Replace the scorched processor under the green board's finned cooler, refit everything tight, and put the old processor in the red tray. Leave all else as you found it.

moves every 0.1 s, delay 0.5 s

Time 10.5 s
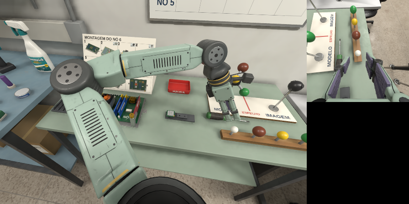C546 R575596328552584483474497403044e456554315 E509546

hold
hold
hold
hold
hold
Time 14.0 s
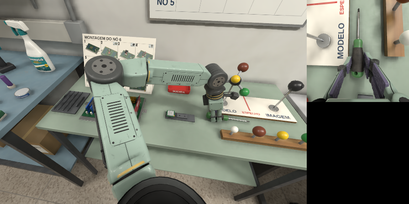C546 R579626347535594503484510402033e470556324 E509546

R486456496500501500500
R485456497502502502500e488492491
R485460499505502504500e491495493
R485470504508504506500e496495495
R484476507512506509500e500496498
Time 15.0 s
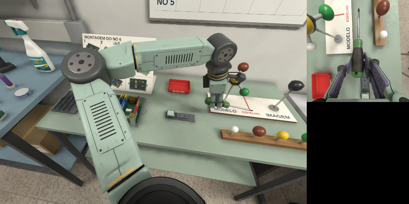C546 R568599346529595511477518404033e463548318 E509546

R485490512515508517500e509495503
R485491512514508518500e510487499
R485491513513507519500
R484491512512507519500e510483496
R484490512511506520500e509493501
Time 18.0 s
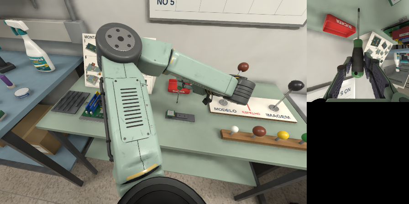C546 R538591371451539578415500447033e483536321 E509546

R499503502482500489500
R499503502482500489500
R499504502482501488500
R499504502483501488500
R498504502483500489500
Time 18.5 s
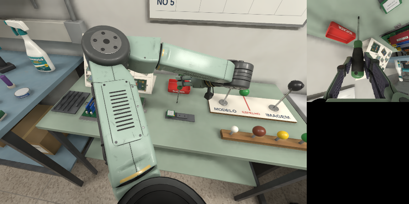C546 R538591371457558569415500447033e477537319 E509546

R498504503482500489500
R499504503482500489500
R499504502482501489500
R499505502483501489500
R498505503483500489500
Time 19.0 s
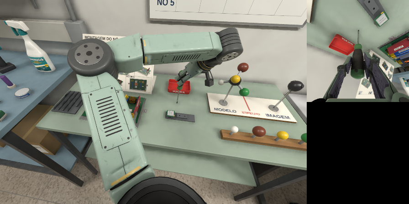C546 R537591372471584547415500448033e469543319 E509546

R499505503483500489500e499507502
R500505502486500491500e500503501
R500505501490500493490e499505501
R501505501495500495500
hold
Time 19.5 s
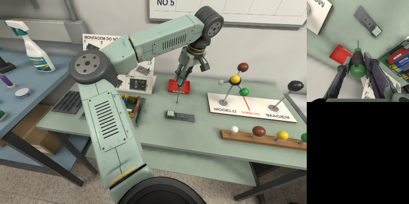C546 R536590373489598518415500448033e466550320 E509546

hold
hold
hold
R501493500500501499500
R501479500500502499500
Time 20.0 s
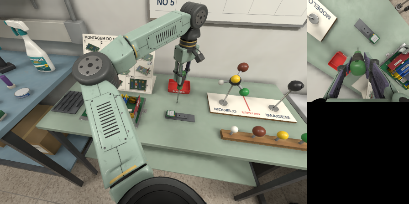C546 R536590374500600499415500448032e466552321 E509546

R501460499500503500500
R499449498501504501500
R491453497501505501500
R479466495500506500500
R463482493500506500500
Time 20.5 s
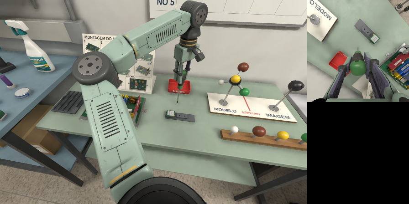C546 R536588373501600499414500448032e466552321 E509546

R451494490500506500500
R445499489500506500500
R445500489499506500500e464496470
R445500489499506501500e466494467
R446500489500506501500e469501471
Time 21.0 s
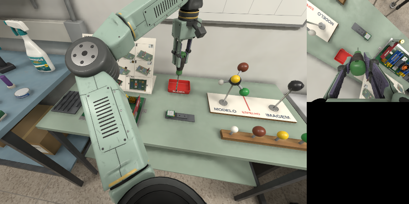C546 R530567372500600500410500456032e469542318 E509546

R444500489500506500500e471500469
R445500489499506500500e475496467
R446499488499506501500e478499470
R446500489500506501500e480504474
R446501489500506500500e482501471
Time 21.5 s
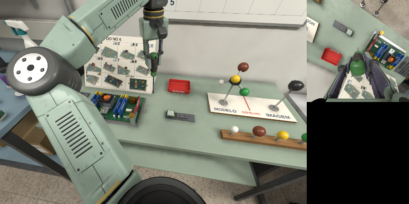C546 R501566366500600501406500467032e449542304 E509546

R446500489500506500500e486496470
R445499489500506501500e488499474
R449503490500506501500e488506480
R462517493500507500500
R477530495500507500500
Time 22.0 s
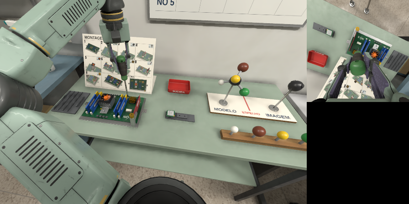C546 R471566360500600500402500478032e435543288 E509546

R490532498500506501500
R498525500500504501500
R500514500
hold
hold
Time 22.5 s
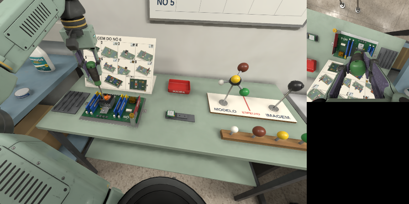C546 R445571355501600500400501491032e427545275 E509546

hold
R501500500
hold
hold
hold
R495503499e500497496
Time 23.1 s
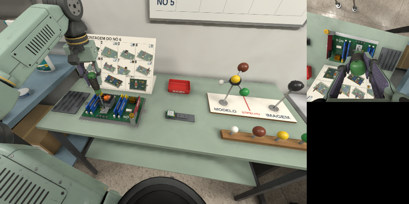C546 R444580355500600500400500495032e424551273 E509546

R492506497e499496493
R494506497e499495493
R498506499e500494495
R499507500e500498498
R500509500499499500500e499503499
R500506500500492500500e500500499
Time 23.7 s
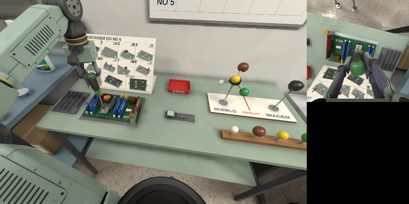C546 R443581355500600500400500495032e424551272 E509546

R499504500500481500500
R499504500500463499500
R499504500500448500500
R500504500499442500500
R499504500499440500500e502492497
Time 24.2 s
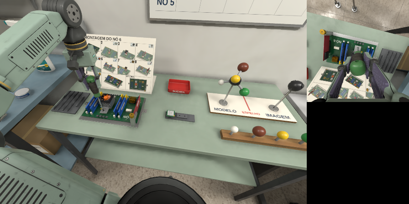C546 R442584354500600500400500493032e424550270 E509546

R499504499500439500500e501495497
R499504499500440500500e500499498
R500503499499439500500e499503501
R500503499499439500500
R500503499499440500500e499502501
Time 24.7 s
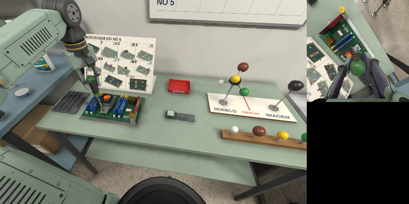C546 R442584354500600500437500422032e425545268 E509546

R500503499499440500500
R501503499499440500500e499505502
R501503499499445500500
R501503500499465499500
R500503500499486499500
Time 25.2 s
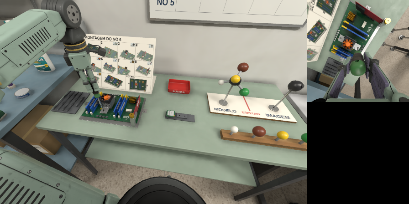C546 R441585354500600501543501410032e425543267 E509546

hold
hold
R501503500500475499500e497507502
R501503500500450499500e498505501
R501503500500441499500e499502501
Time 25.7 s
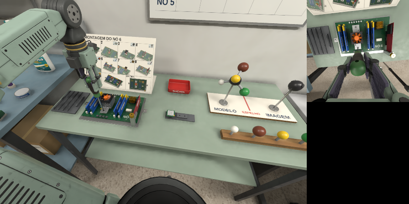C546 R442584354499600500597501474032e425543267 E509546

R501503500500440499500e499502501
R501503501500440499500e499503502
R501503501500440499500e499504502
R501503501500439499500e500500500
R501503501500440499500e499503502
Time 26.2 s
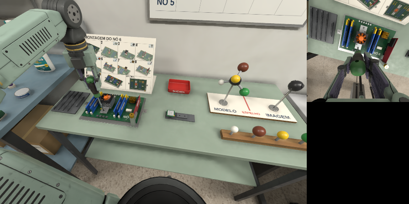C546 R442584354499600500598500522032e425544267 E509546

R500503501500439500500
R500503501500440500500e499503502
R500503501500439500500
R499503501500445499500e500500500
R499503501500465499500
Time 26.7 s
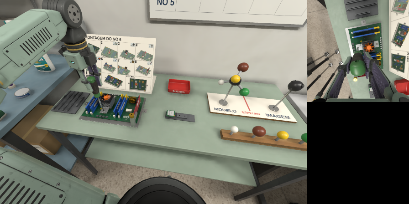C546 R442584354500600500523500597032e425544267 E509546

R500503500500486500500
hold
hold
R499497501499519500500e498508505
R500493501499539500500
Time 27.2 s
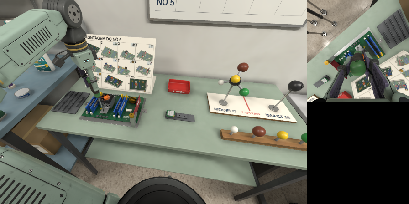C546 R442584354500600500428500569032e425543268 E509546

R501493501500551500500
R500497499500556500500
R500500499500560500500e498507503
R500501499500561500500e499502500
R501500499500560500500
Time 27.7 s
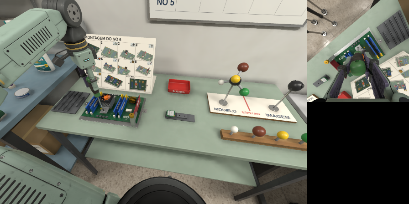C546 R442583354500600500439500579032e425544268 E509546

R500500499500560500500e500499499
R499501500500559500500
R499500499500559500500e500499499
R500500499500559500500e501497499
R500500500500560500500e501497500
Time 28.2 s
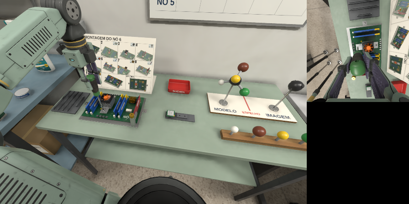C546 R442583354500600500540500592032e424549270 E509546

R499500500500560500500e500499499
R499500500500561500500
R499500500500559500500e500499500
R499500501499559500500e501497500
R499500500500560500500e500502502
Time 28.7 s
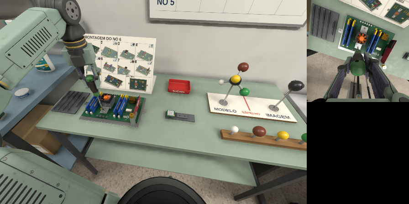C546 R442582354500600500600500505032e424548269 E509546

R500500500500560499500e500500499
R500500501500559500500
R500500501500560500500e501498502
R500501501500561500500e501498500
R500500501500556500500
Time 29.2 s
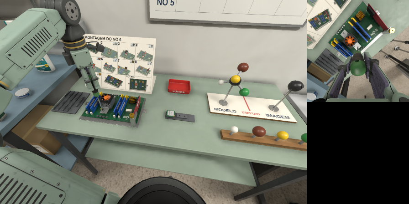C546 R441583354500600500548500412032e424549270 E509546

R500504500500534500500
R500508500500511500500
R500506500500494500500
R500503500500481500500
R500503500500464500500
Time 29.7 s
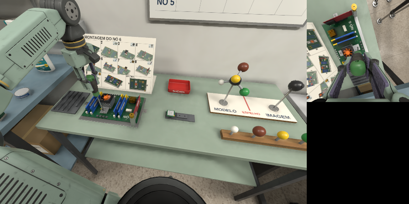C546 R441583354500600500442500419032e424549270 E509546

R500503499500450500500
R500503499500444500500
R500503500499442500500
R500503500499442500500
R500503499500442500500e502493497
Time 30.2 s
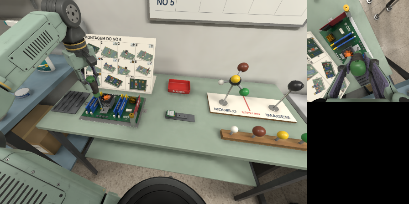C546 R441584354500600500442500419032e423551270 E509546

R500503499500441500500e498503499
R500503500499443500500
R500503500499443500500e499503501
R501503499500443500500
R501503500500442500500e499504500
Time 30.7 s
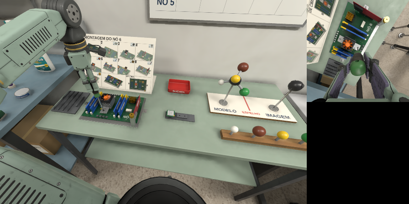C546 R441584354500600500540500408032e425544268 E509546

R501503500500442500500e499504501
R501503500500442499500e499502501
R500503500500441499500e499502501
R500503501500442499500
R501503501499443500500e500501502
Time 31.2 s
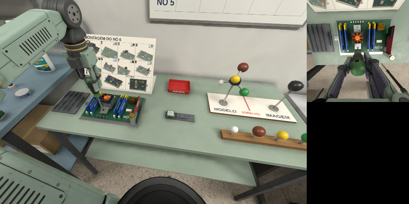C546 R442584354500600500599500490032e425544267 E509546

R501503501500442500500
R500503501500443500500e499503501
R500503501500442499500e499505502
R500503501500442500500e500500500
R499503501500441500500e500499498
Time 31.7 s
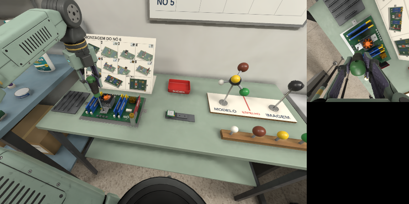C546 R442584354500600500557500582032e425543267 E509546

R499503501500446500500e500500500
R499503501500466500500
R500503500500487500500
hold
hold
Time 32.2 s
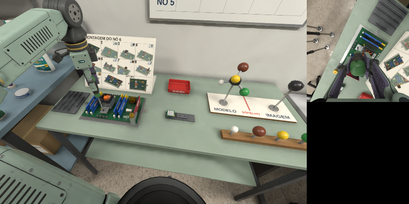C546 R442584354499600500456500590032e426544268 E509546

R500498501500519500500
R500493501500539500500
R500493500500551500500
R500496499500557500500
R500500499500559500500
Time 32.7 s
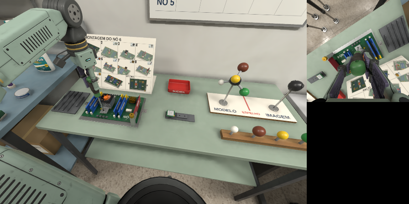C546 R442584354500600500424500565032e426543268 E509546

R500501499499560500500e499504501
R501500499500561500500
R500499499500560500500e500500499
R500500499500559500500e500498498
R499501499500560500500
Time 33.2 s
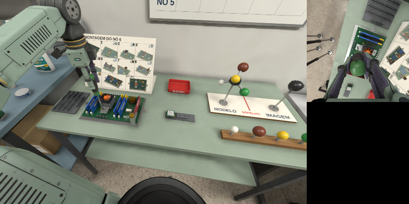C546 R442582354500600500495500600032e425547269 E509546

R499500499500561500500e500499499
R499501500500561500500
R499500500500560500500e501497499
R499500500500559500500e501496500
R499499500500559500500
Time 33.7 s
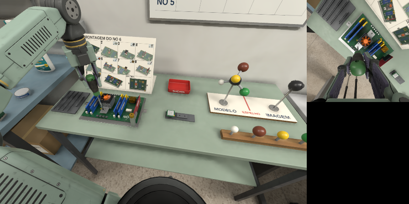C546 R442582354500600500588500548032e424548270 E509546

R500500500500559500500e500500500
R500501501500561500500
R499500501500560500500e502494500
R499501501499560500500
R500500500500560500500e500501502
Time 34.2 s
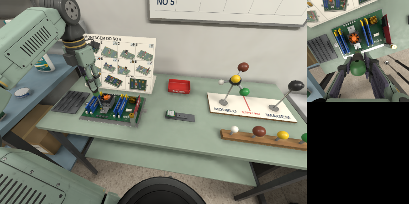C546 R441582354500600500581500442032e424548269 E509546

R501500501500560499500e501497500
R500500501500556500500
R500504500500534500500
R500508500500511500500
R500506500500494500500
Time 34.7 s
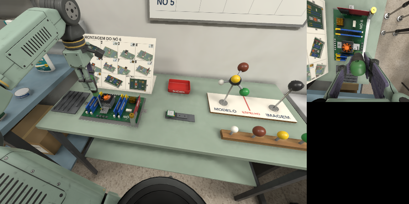C546 R441583354500600500483500401032e424549270 E509546

R500503500500481500500
R500503500500464500500
R499503500500450500500
R500503499500443500500
R500503499500442500500
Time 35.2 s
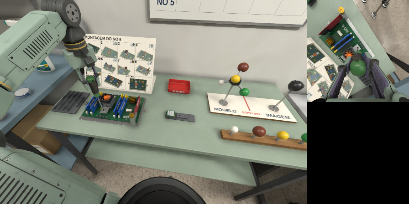C546 R441584354500600500428500431032e423550270 E509546

R500503499499442500500e503491496
R500503500499442500500e499503500
R500503500499443500500
R500503499500443500500e499501500
R501503499500441500500e499502499
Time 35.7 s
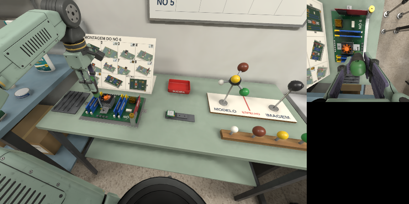C546 R441584354500600500498500400032e425546268 E509546

R501503500500441500500e500501500
R501503500499443499500e499503502
R501503500499442499500
R501503501500442500500e500501501
R501503501500441500500e500502501
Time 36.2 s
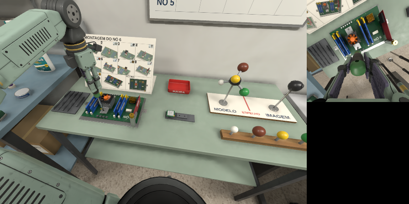C546 R442584354500600501587501450032e425544267 E509546

R500503501500443499500e500501502
R500503501500442499500e499502501
R500503501500442500500e500500500
R500503501500442500500e499503501
R500503501500442500500
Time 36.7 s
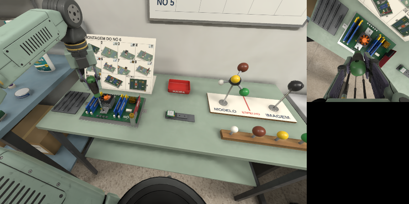C546 R442584354499600500586501551032e425544268 E509546

R500503501500443500500e501498499
R499503501500442500500e499502500
R499503501500446500500e498505501
R499503501500465500500
R500503500500487500500
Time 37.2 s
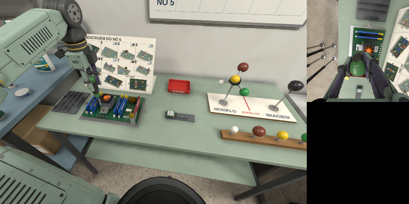C546 R442584354500600500497500600032e425544268 E509546

R500503500500497500500
hold
R499502501500502500500
R500498500500519500500
R500493500500537500500
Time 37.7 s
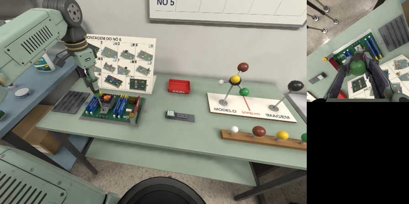C546 R442584355500600500425500566032e426544268 E509546

R500492500500550500500
R500497499500557500500e495516506
R500500499500560500500e497508502
R500501499500559500500e500500500
R501500499500560500500
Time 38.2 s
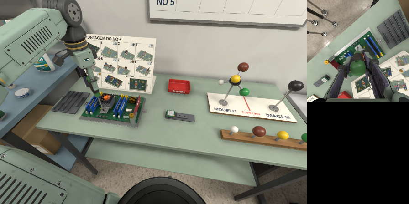C546 R442583354500600500438500579032e425544268 E509546

R500500499500559500500e500500499
R500500499499559500500
R500500499500561500500e500499499
R499501500500560499500e500498498
R499500500500559500500e500499500
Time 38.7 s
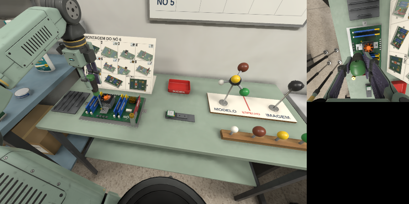C546 R442582354500600500540500592032e424548270 E509546

R499500500500560500500e500499499
R499500500500560500500
R499500500500559500500e500500499
R499500500500560500500e500499498
R499500500500561500500e501497501
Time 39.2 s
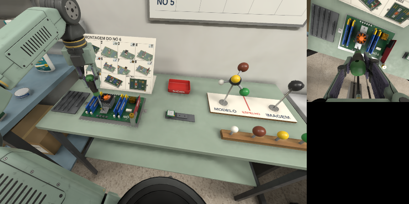C546 R442582354500600500600500505032e424548270 E509546

R500500501500560500500e501498500
R500500501500559500500
R500500501500560500500e500500501
R500501501499560500500e501498502
R500501500500555500500
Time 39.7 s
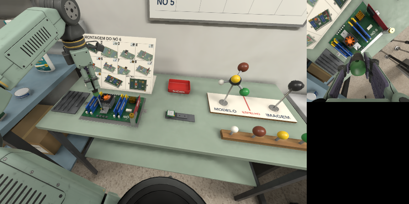C546 R441582354500600500547500412032e424549269 E509546

R500504500500536500500e498505500
R500507500500511500500e500497497
R500505500500493500500e503488495
R500503500500481500500e503489495
R499503500499465500500
